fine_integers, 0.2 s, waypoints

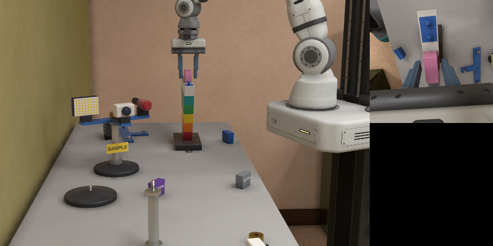R 334 -320 251, 0 0 -100, 92 -38 0, 38. Base. Camera 1187 1431 533, -42 -88 -22, -90 43 0
33425,-31993,25126,-26115,-17453,-14,3755,0,0,0

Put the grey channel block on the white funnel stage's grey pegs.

33476,-31903,26608,-26126,-17454,-1,3755,-15,0,2
